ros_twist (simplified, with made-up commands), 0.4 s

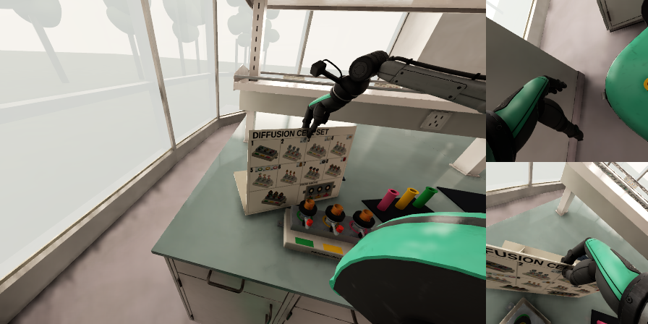R 431 -502 1138, 2 18 -98, 87 -48 -7, 0, tips 11 39 124, 25 49 125, 9 52 126, -10 43 56, -22 42 51. L 131 312 419, -13 16 -98, -99 7 14, 96, tips 15 12 123, 21 -106 124, 4 -106 125, -13 -107 122, -28 -104 102. Base. Head -32 28. Camera 124 -49 1337, 70 -47 -55, -53 -85 5

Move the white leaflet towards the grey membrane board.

right_twist: {linear: {x: 0.006, y: 0.007, z: 0.000}, angular: {x: 0.00, y: 0.00, z: -0.10}}
right_gripper: {position: 0.000}
right_thumb: {thumb_x: 0.007, thumb_y: 0.002, thumb_z: -0.003}
right_index: {index_x: 0.000, index_y: 0.000, index_z: 0.000}
right_middle: {middle_x: 0.002, middle_y: -0.003, middle_z: -0.003}
right_ring: {ring_x: 0.000, ring_y: 0.000, ring_z: 0.000}
right_little: {little_x: 0.000, little_y: 0.000, little_z: 0.000}
left_twist: {linear: {x: 0.000, y: 0.000, z: 0.000}, angular: {x: 0.00, y: 0.00, z: 0.00}}
left_gripper: {position: 0.096}
left_thumb: {thumb_x: 0.000, thumb_y: 0.000, thumb_z: 0.000}
left_index: {index_x: 0.000, index_y: 0.000, index_z: 0.000}
left_middle: {middle_x: 0.000, middle_y: 0.000, middle_z: 0.000}
left_ring: {ring_x: 0.000, ring_y: 0.000, ring_z: 0.000}
left_little: {little_x: 0.000, little_y: 0.000, little_z: 0.000}
cmd_vel: {linear: {x: 0.000, y: 0.000}, angular: {z: 0.000}}
head: {pan: 0.00, tilt: 0.00}
